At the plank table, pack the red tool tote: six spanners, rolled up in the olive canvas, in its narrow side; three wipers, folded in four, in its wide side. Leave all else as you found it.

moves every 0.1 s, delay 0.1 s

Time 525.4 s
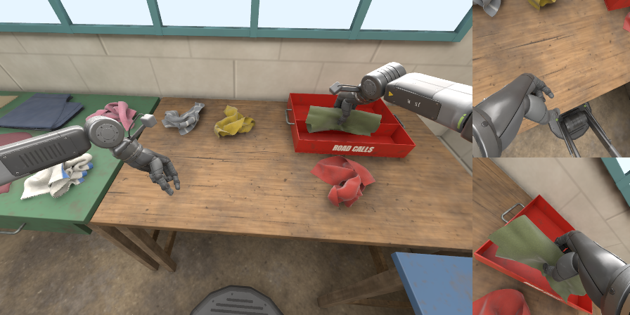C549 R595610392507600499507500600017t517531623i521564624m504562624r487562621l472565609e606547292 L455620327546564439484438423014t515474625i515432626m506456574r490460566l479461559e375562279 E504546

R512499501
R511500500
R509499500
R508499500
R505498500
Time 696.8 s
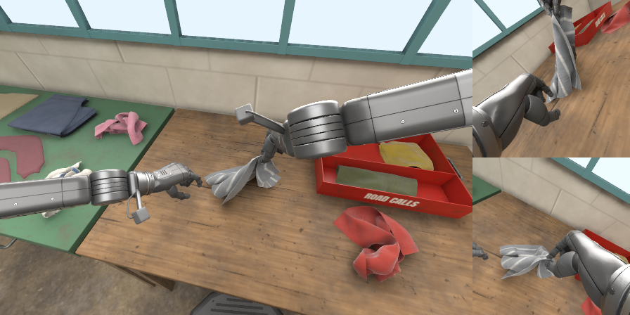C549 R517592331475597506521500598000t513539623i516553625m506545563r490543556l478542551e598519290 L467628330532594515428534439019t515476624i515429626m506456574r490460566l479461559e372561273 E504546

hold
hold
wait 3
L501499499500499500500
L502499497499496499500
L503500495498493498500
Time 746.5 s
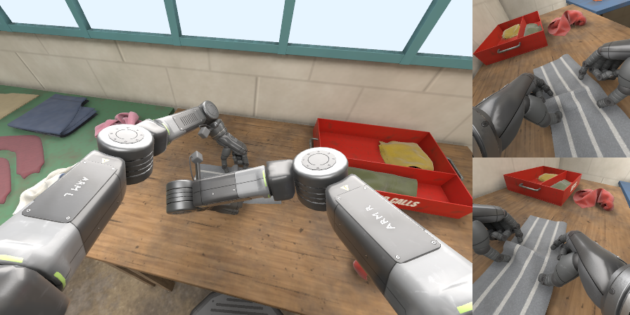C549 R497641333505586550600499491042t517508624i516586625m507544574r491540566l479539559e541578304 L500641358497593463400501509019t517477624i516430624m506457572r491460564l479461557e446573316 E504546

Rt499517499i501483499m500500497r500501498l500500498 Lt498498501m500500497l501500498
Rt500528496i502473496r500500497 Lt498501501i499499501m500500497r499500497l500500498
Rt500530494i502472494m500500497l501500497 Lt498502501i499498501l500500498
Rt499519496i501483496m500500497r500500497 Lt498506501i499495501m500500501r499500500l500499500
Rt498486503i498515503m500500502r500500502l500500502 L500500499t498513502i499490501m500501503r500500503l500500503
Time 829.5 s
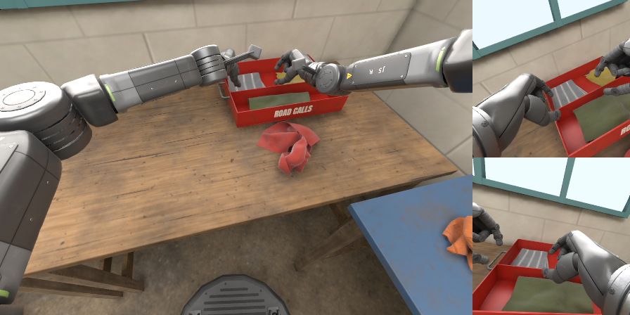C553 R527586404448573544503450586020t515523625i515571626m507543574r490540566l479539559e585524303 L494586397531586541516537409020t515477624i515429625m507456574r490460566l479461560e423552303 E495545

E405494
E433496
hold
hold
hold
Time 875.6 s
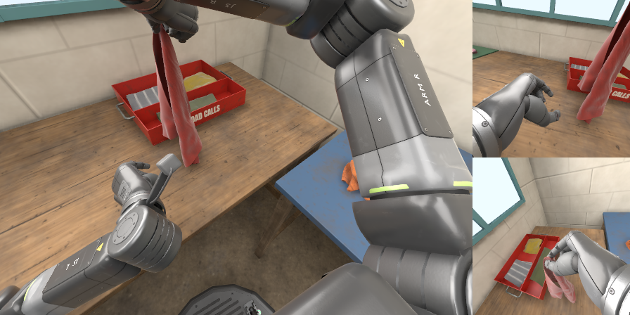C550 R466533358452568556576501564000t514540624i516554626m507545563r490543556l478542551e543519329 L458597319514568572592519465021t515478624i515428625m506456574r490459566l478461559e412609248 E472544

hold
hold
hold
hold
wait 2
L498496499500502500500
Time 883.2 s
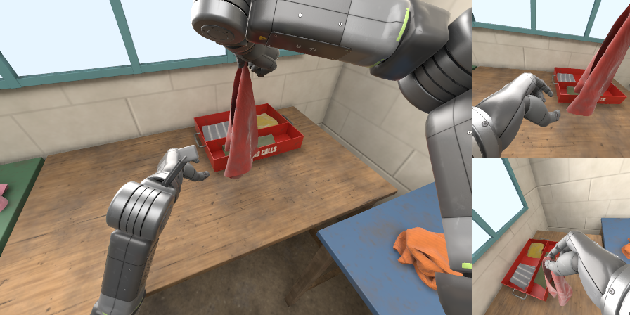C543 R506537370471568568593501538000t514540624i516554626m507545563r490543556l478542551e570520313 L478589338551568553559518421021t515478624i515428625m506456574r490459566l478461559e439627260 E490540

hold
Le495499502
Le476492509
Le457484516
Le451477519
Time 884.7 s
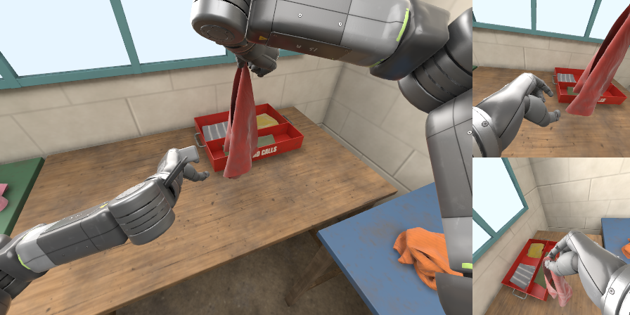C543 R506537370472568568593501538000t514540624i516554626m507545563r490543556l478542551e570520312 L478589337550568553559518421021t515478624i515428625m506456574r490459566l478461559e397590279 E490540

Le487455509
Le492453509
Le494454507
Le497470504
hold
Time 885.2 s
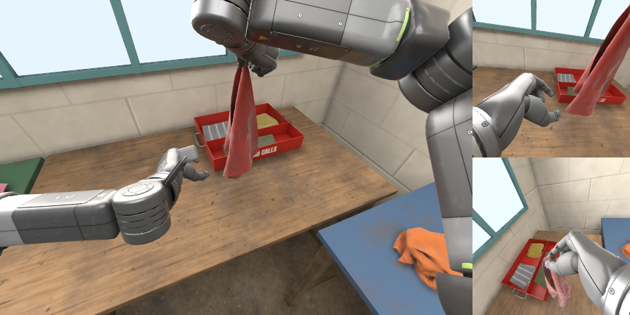C543 R506537370472568568593501538000t514540624i516554626m507545563r490543556l478542551e570520312 L478589337550568553559518421021t515478624i515428625m506456574r490459566l478461559e392567283 E490540

hold
hold
hold
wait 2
R500499498500498500500 L499498499500501500500
R500499497500496500500e506495496 L497497499500502500500
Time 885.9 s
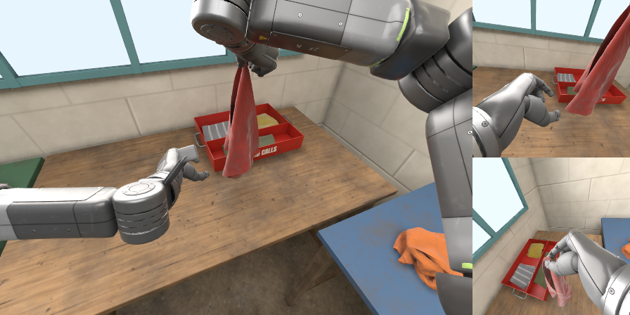C543 R506537370471568568593501538000t514540624i516554626m507545563r490543556l478542551e570520312 L478589337551568553559518421021t515478624i515428625m506456574r490459566l478461559e391564284 E490540

R500500496500493500500e511491493 L494494500500503500500
R500500495500490500500e515490491 L491492500500505500500
R500500493499488500500e518496493 L489490500500506500500t500496499i500505499m500500499
R499501493499486500500 L487490500500507500500t500499500i499501500m500501500
R498500493499484500500 L487489500500507501500t500495499i500504499m500500499
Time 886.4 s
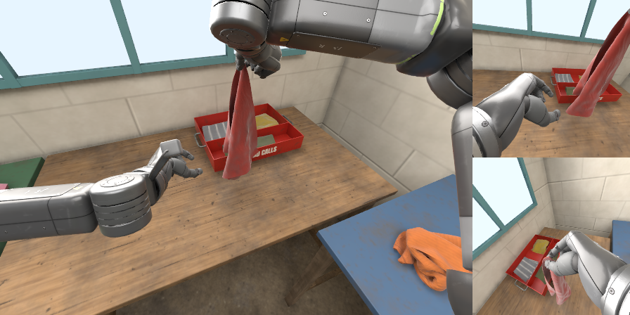C543 R505537367461568562585501553000t514540624i516554626m507545563r490543556l478542551e576517309 L474586338555568549552517417018t515476624i515430625m506456574r490459566l478461559e385562279 E490540

R499501494499484500500 L487490501500507501500t500501501i500499501m500500501
R499501493499484501500 L487489501500507500500t501497500i501504500m500499500
R499501493499484501500 L486489501500507500500t500501501i500499501m500500501
R499501493500485500500 L486489500499507500500
R499500493500485500500 L487490501499507501500i499499500
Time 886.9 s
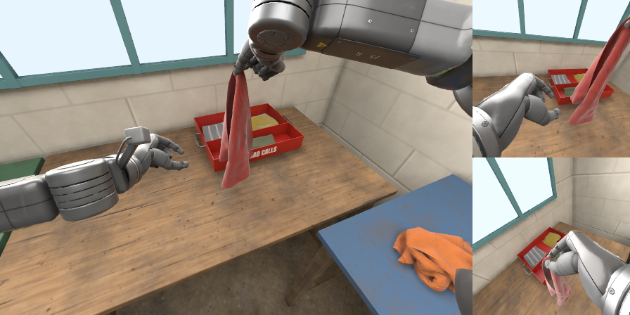C543 R503538364445569547567503575000t514540624i516554626m507545563r490543556l478542551e587521307 L467581338560569541541517411016t515475624i516431626m506456574r490459566l478461559e376558268 E490540

R498501493499484500500 L488490501500507501500
R498501494499484500500 L490490501500506501500
R498501494499485500500 L492489500499505500500
R498500493499485499500 L494489500499505500500
R497500493499484499500 L495489500499504501500e498489494
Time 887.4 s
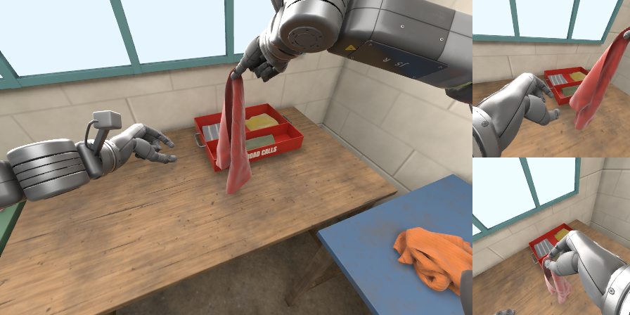C543 R502540360435570529544504590000t514540624i516554626m507545563r490543556l478542551e595526305 L462577339563570533531516406017t515476625i515431625m506457575r490459566l478461559e372554260 E490540

R497500493499484499500 L496489501499504501500
R497501493499485499500 L497489501499504501500
R498501493499485499500 L496490500499504501500
R497500493499485499500 L496489500499503501500
R497501493499484498500 L496489500499503501500
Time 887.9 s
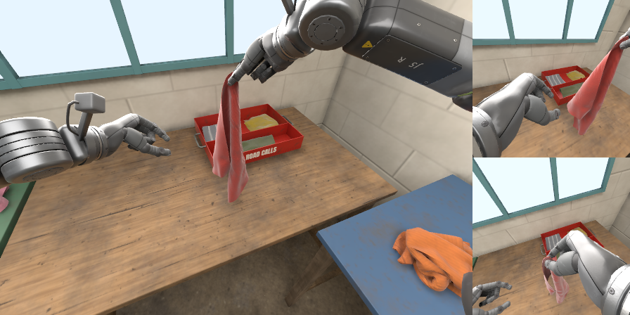C543 R500541357431572509517505598000t514540624i516554626m507545563r490543556l478542551e600531304 L459572340564572527524515404017t515476625i515431625m506457575r490459566l478461559e370550257 E490540

R497500493499484498500 L496489501499504501500
R497500494499485499500 L496489501500504501500
R497501494499486499500 L497490500500503501500
R497500494499488499500 L497491499499503501500
R498500495500492500500 L498493499
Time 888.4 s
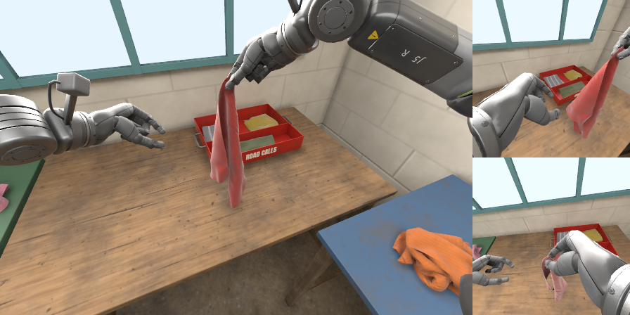C543 R498542353433574489491506599000t514540624i516554626m507545563r490543556l478542551e601534305 L457567340564573522518514403017t515476625i515431625m506457575r490459566l478461559e370547256 E490540

R498499496500495500500 L499495500500501500500
R500499498500497500500 L500498499
R500499499
hold
hold
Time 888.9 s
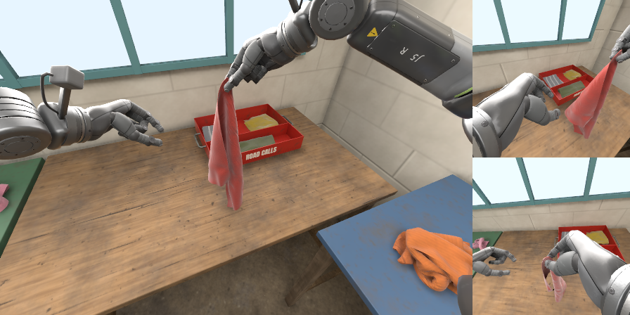C543 R497542352434574484484507598000t514540624i516554626m507545563r490543556l478542551e600535306 L457566340565573521516514402017t515476625i515431625m506457575r490459566l478461559e370546255 E490540

B503500504
B511502516
B521504533
B531505549
B538506559
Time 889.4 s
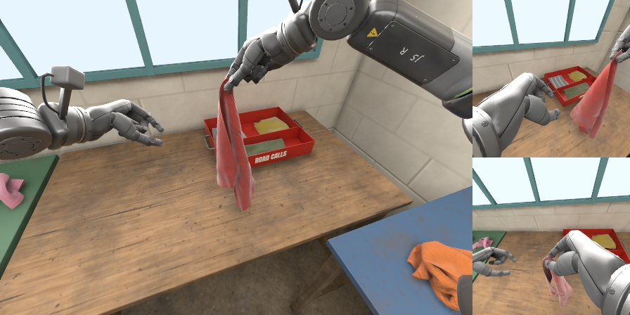C543 R497541352434574485484506599000t514540624i516554626m507545563r490543556l478542551e601536304 L457565341564574521516514402017t515476625i515431625m506457575r490459566l478461559e370547258 E490540

B543508565
B543508565
B539507561
B532506550
B523504536
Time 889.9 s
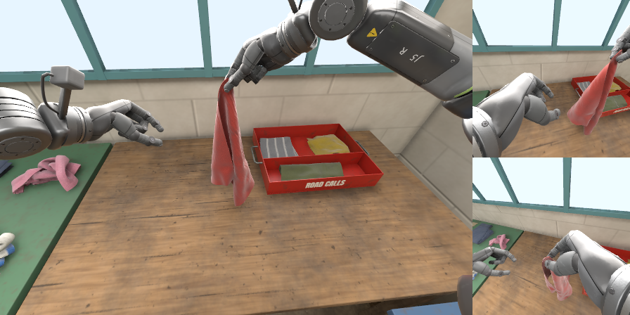C543 R497542352435574484484507598000t515540624i516554625m507545563r490543556l478542551e602535300 L457566340565573521516513402017t515476625i515431625m506457575r490459566l478461559e371546255 E490540

B513502520
hold
hold
hold
hold
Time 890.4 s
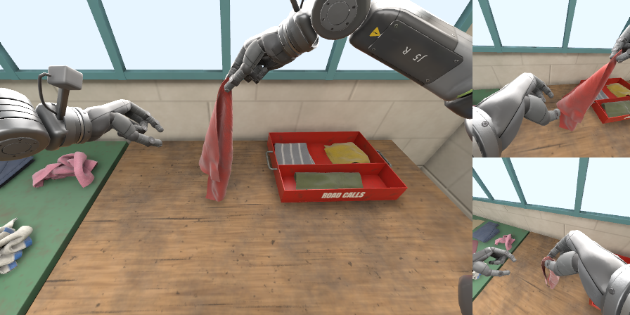C543 R497541351434574484484506598000t515540624i516554625m507545563r490543556l478542551e600535306 L457565340565573521516514402017t515476625i515431625m506457575r490459566l478461559e370546255 E490540

hold
hold
hold
hold
hold
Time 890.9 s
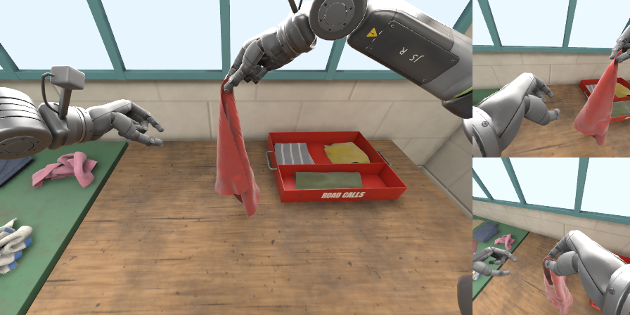C543 R497542352434574484484507598000t515540624i516554625m507545563r490543556l478542551e600535305 L457566340565573521516513402017t515476625i515431625m506457575r490459566l478461559e370546255 E490540

R501499499
hold
hold
hold
hold
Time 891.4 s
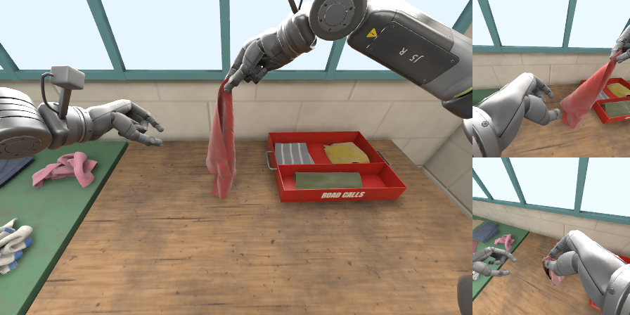C543 R497542352434574484484507598000t515540624i516554625m507545563r490543556l478542551e600536306 L457566340565573521516514402017t515476625i515431625m506457575r490459566l478461559e370546255 E490540

hold
L500499499
hold
hold
L501499499
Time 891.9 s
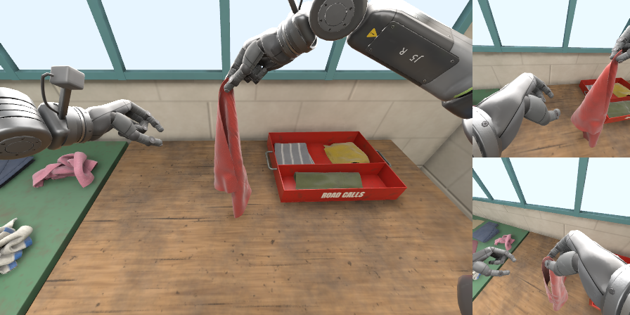C543 R497542352434574484484507598000t515540624i516554625m507545563r490543556l478542551e600536306 L457566340565573521516514402017t515476625i515431625m506457575r490459566l478461559e370546255 E490540

hold
hold
hold
hold
hold
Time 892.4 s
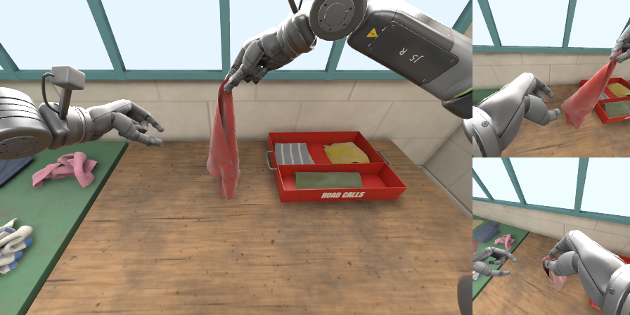C543 R497542352434574484484507598000t515540624i516554625m507545563r490543556l478542551e600536306 L457566340565573521516514402017t515476625i515431625m506457575r490459566l478461559e370546256 E490540

hold
hold
hold
hold
hold
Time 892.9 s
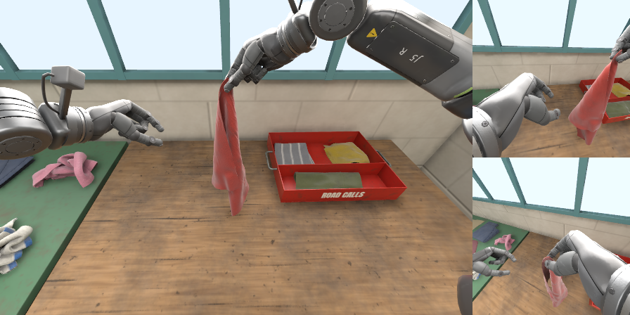C543 R497542352434574484484507598000t515540624i516554625m507545563r490543556l478542551e600536306 L457566340565573521516514402017t515476625i515431625m506457575r490459566l478461559e370546256 E490540

hold
hold
hold
hold
hold
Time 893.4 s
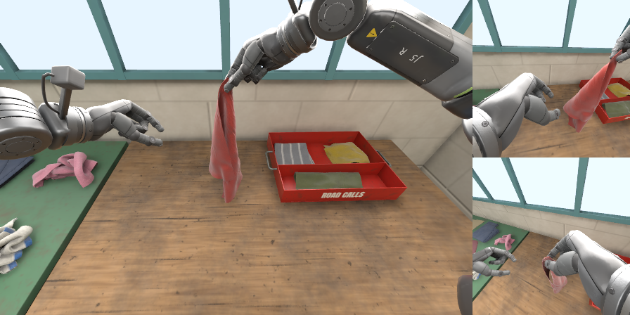C543 R497542352434574484484507598000t515540624i516554625m507545563r490543556l478542551e600536306 L457566340565573521516514402017t515476625i515431625m506457575r490459566l478461559e370546256 E490540

hold
hold
hold
hold
hold
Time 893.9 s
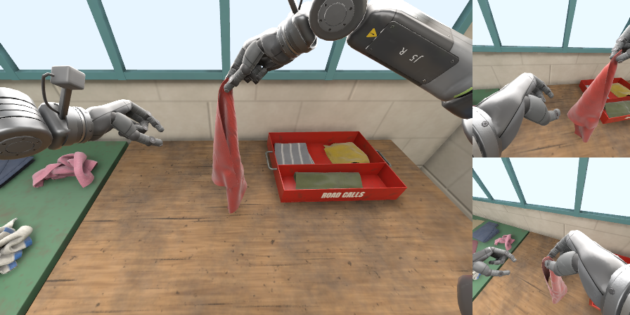C543 R497542352434574484484507598000t515540624i516554625m507545563r490543556l478542551e600536306 L457566340565573521516514402017t515476625i515431625m506457575r490459566l478461559e370546256 E490540

hold
hold
hold
hold
hold
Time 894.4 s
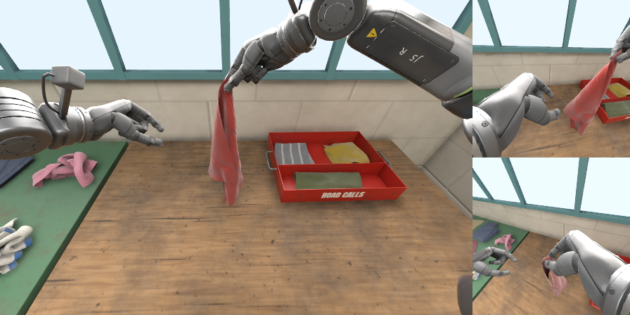C543 R497542352434574484484507598000t515540624i516554625m507545563r490543556l478542551e600536306 L457566340565573521516514402017t515476625i515431625m506457575r490459566l478461559e370546256 E490540

hold
hold
hold
hold
hold
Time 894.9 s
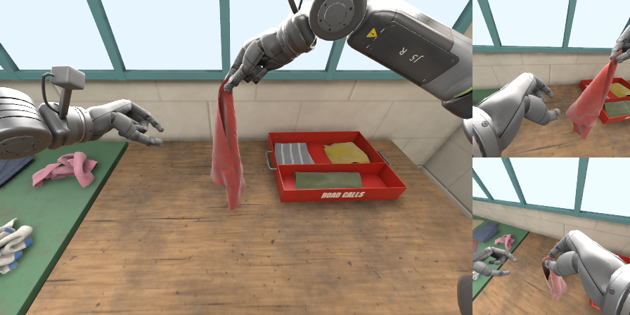C543 R497542352434574484484507598000t515540624i516554625m507545563r490543556l478542551e600536306 L457566340565573521516514402017t515476625i515431625m506457575r490459566l478461559e370546256 E490540

hold
hold
hold
hold
hold
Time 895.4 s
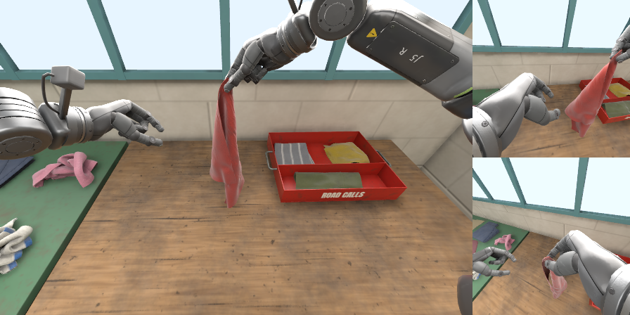C543 R497542352434574484484507598000t515540624i516554625m507545563r490543556l478542551e600536306 L457566340565573521516514402017t515476625i515431625m506457575r490459566l478461559e370546256 E490540

hold
hold
hold
hold
hold
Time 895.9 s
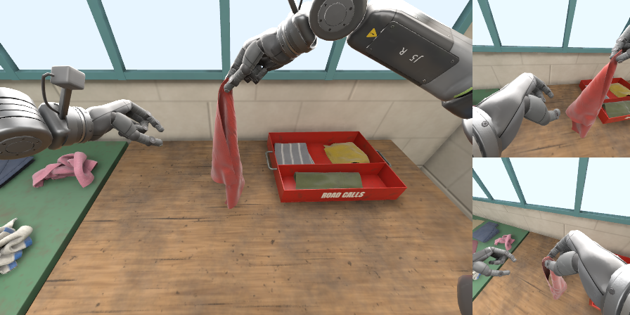C543 R497542352434574484484507598000t515540624i516554625m507545563r490543556l478542551e600536306 L457566340565573521516514402017t515476625i515431625m506457575r490459566l478461559e370546256 E490540

hold
hold
hold
hold
hold
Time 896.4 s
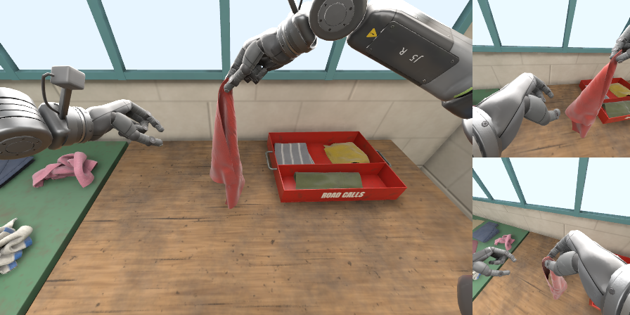C543 R497542352434574484484507598000t515540624i516554625m507545563r490543556l478542551e600536306 L457566340565573521516514402017t515476625i515431625m506457575r490459566l478461559e370546256 E490540

hold
hold
hold
hold
hold
hold
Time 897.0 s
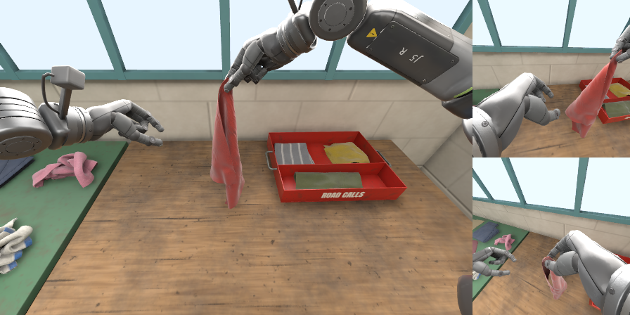C543 R497542352434574484484507598000t515540624i516554625m507545563r490543556l478542551e600536306 L457566340565573521516514402017t515476625i515431625m506457575r490459566l478461559e370546256 E490540

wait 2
R500499498500501500500 L503498498500499499500
R500499498500503500500 L507496498500498499500
R501498498500506500500 L513493497500497498500
R501498498500508500500 L518491496500495497500
R501498498500509500500 L522489496499493496500
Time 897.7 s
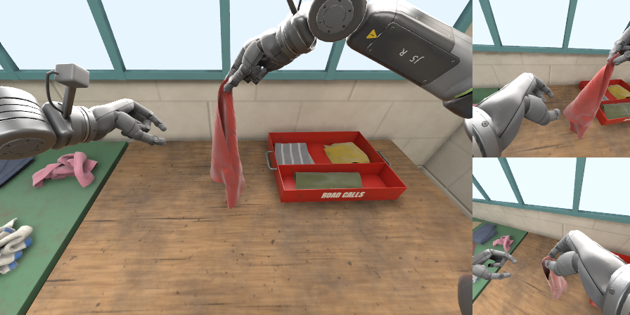C543 R497542352434574487488507599000t515540624i516554625m507545563r490543556l478542551e600535305 L460565340565572522519513403017t515476625i515431625m506457575r490459566l478461559e371546257 E490540

R500499498500511500500 L526488495499492495500
R500499497500512500500 L527488495499492495500
R500499497500512500500 L527488495500492495500
R500498497500512500500 L525488497500492495500e518490523
R500499497500512499500 L522489500499492495500e517489521
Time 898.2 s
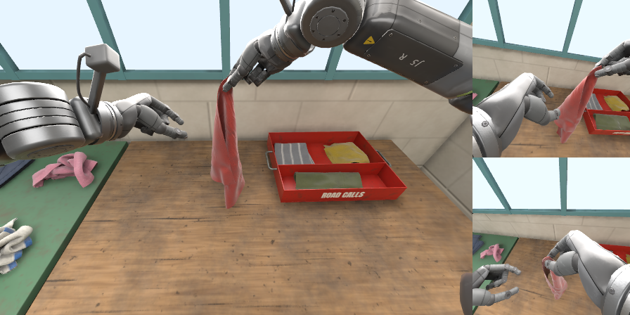C543 R497542352432574500508507599000t515540624i516554626m507545563r490543556l478542551e599531305 L472559339568567531533509406017t515476625i515431625m506457575r490459566l478461559e377543268 E490540

R500499497500512499500 L518491504499492495500e517493520
R500499497500511500500 L514494507499493495500e515496517
R499499497500510500500 L511496511499493495500
R499498498500509500500 L508496513500492495500
R500499498500507500500 L507498512500493495500
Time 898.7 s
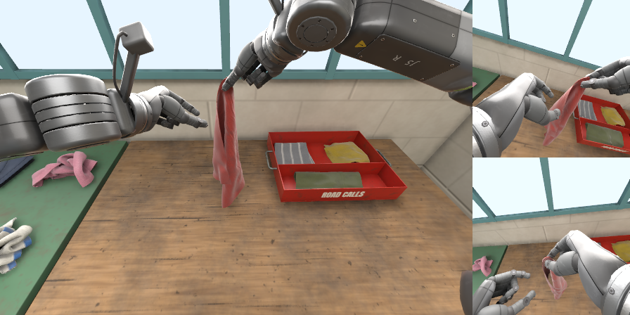C543 R497541352434574514528507596000t514540624i516554626m507545563r490543556l478542551e596527305 L481555342569562539546504411017t515476625i515431625m506457575r490459566l478461559e386539277 E490540

R500498498500505500500 L506498510499494496500
L504498507499496497500
L502498504500497498500
hold
hold
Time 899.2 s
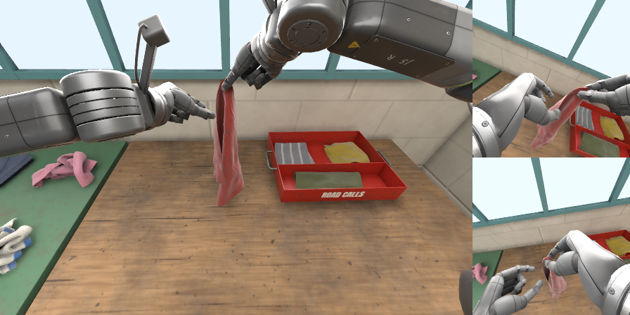C543 R497541352435574519535507593000t514540624i516554626m507545563r490543556l478542551e594525306 L484554347569558545555500416017t515476625i515431625m506457575r490459566l478461559e391540282 E490540

hold
hold
hold
hold
hold
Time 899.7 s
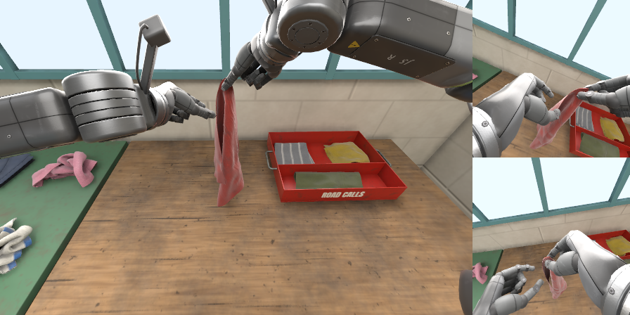C543 R497541352435574518535507593000t514540624i516554626m507545563r490543556l478542551e594525306 L484554347568557545555500417017t515476625i515431625m506457575r490459566l478461559e391540282 E490540

hold
hold
hold
hold
hold
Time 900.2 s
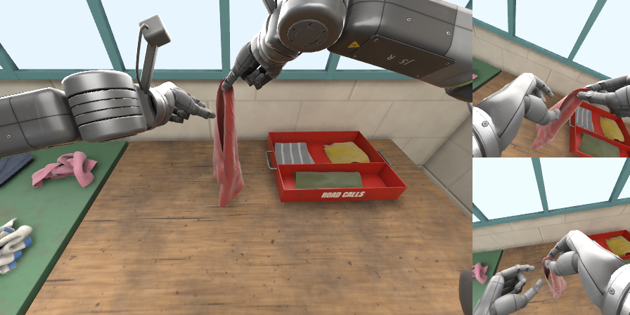C543 R497541352435574518535507593000t514540624i516554626m507545563r490543556l478542551e594526306 L484554347568557545555500417017t515476625i515431625m506457575r490459566l478461559e391540282 E490540

hold
hold
hold
hold
L503499497500498500500
L505499496500496500500
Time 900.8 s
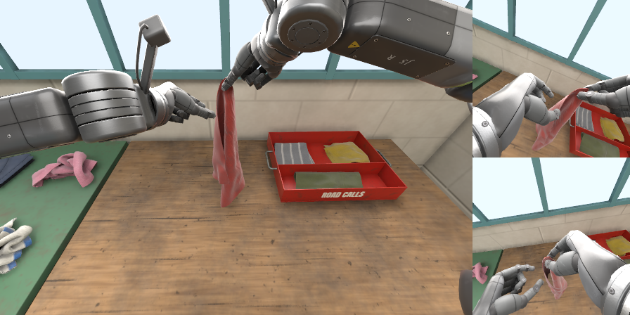C543 R497541352435574518535507593000t514540624i516554626m507545563r490543556l478542551e594526306 L484554347568557545555500417017t515476625i515431625m506457575r490459566l478461559e391540282 E490540

L508499494500494500500
L508500494500493500500
L507500498500493500500
L504500502500494500500t500499500i500501500
L503500505500495500500
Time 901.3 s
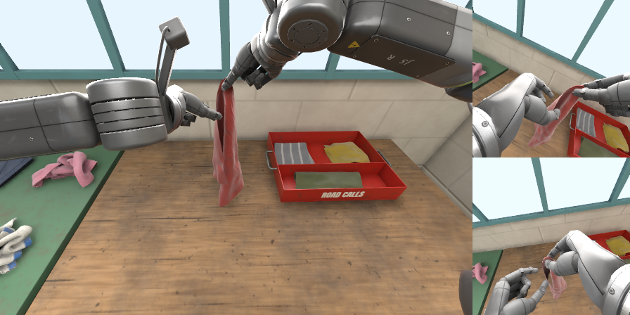C543 R497541352435574518535507593000t514540624i516554626m507545563r490543556l478542551e594525306 L487554346563557552564500423017t515476625i515431625m506457575r490459566l478461559e396538287 E490540

L502501506500495500500t500498500
L501501507500495500500t500499500i500501500
L501500507500496500500t500498500i500502500e508496504
L501500506500497500500t500499500i500501500
L501499504501498500500
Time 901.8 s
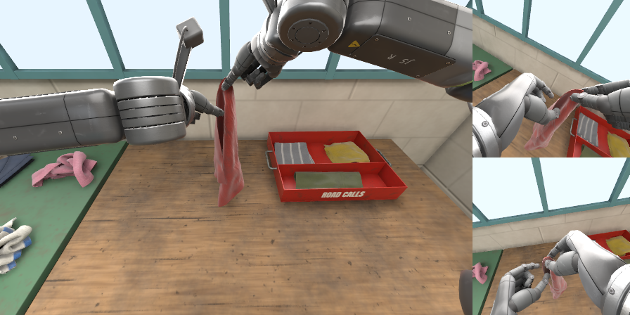C543 R497541352435574518535508593000t514540624i516554626m507545563r490543556l478542551e594525306 L488555350558558557570500429014t515473625i515433626m506457575r490459566l478461559e401537289 E490540

Lt500501500
hold
hold
hold
hold
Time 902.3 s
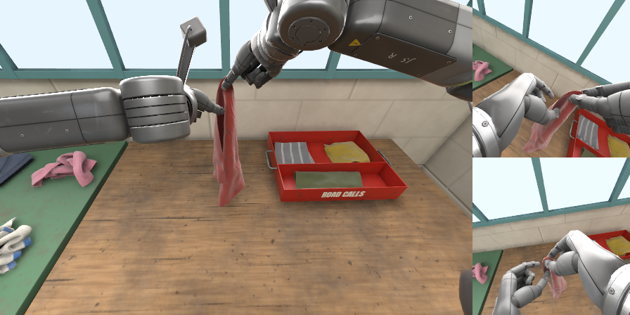C543 R497541352435574518535507593000t514540624i516554626m507545563r490543556l478542551e594525306 L488555351558557558571500430014t515474625i515433626m506457575r490459566l478461559e403536290 E490540

L499499498
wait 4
Lt500499500i500501500
hold
L500499499t500497500i500503500
Li500503499m500500499l501500499
Lt500499500i500501500m500500499l501500500
Lt500498499i500502499
Lt500499500i500499500m500500501
L500499499i500501500
Lt500499500m500500499r500500499l500500499
Lm500500498
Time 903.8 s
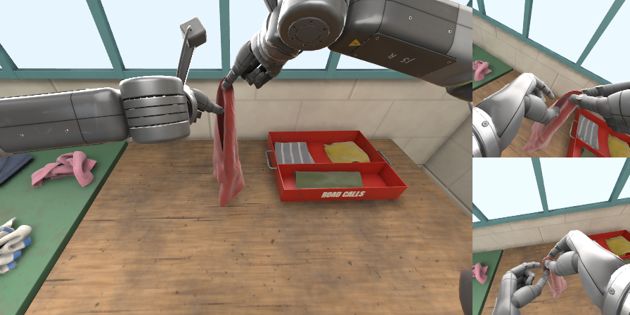C543 R497541352435574518535507593000t514540624i516554626m507545563r490543556l478542551e594525306 L488555351558557558571500430009t515470624i515436625m506457574r491459565l479461559e403536290 E490540

Lt500498500i500502500m499500500r500501501l500500501
Li500501500r500500501l500500501
Lt500501500i499500500m500500501
Lt500499500i500502500
Lm500500499r499500499l500500499
L500499499t499497500m500500501r499500500l500499500
Lt500498500i500502500m500499500l500500499
Lt499500500i499500500m500500501l500500501
L500499498t500498500i500502500l500501500
Lt500501500i500501500
Lt500498500i500502500m500500499
L500499499t500500501i500501500m500499500
Lt500498500i500502500
L500499499t500498499i500502499m500500499r500500499l501499499
Lt500496499i500503500m500501500r501500500l501500500
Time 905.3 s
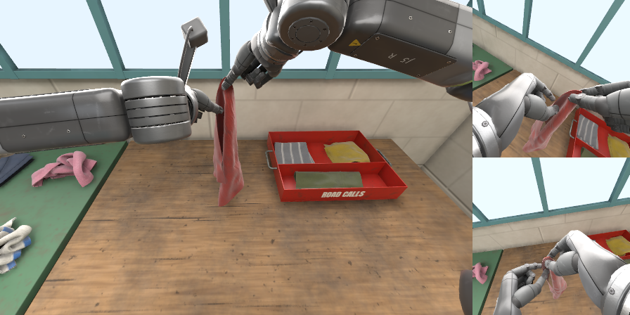C543 R497541352435574518535507593000t514540624i516554626m507545563r490543556l478542551e594525306 L489555351558557558571500430002t515465625i516442625m506456574r490460566l478461559e403536290 E490540

Li500501500m500500499
L500498499m500500499r500500499l500500499
Li500501500m500500498
Lr500500498
L500499499t500499500
Lm500500499r500500499l500500499
Li500501500
